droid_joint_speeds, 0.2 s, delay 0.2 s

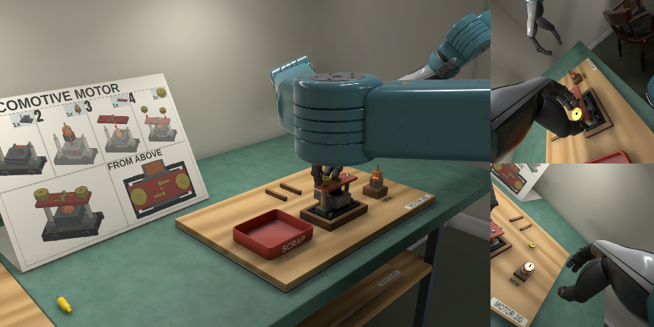R joints 119 54 -111 131 59 -77 91, 468 -212 171, 0 0 -100, 99 -15 0, 41, tips 15 19 124, 24 75 125, 7 75 125. L joints 93 28 -91 83 110 -57 -43, 518 46 118, 0 0 -100, -1 100 0, 33, tips 15 -23 124, 24 -70 126, 6 -71 125. Torso joints 296. Base. Camera 114 822 472, 57 -74 -36, -79 -61 1

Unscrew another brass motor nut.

[0.00, -0.01, 0.00, 0.00, 0.00, -0.01, 0.01, 0.57, 0.000, 0.000, 0.000, 0.000, 0.000, 0.000, 0.000, 0.000, 0.000, 0.01, -0.60, 0.08, -1.00, 0.05, -1.03, -1.46, 0.75, 0.004, -0.019, 0.005, 0.000, 0.030, 0.000, 0.000, 0.025, 0.000, 0.000, 0.000, 0.000, 0.00]
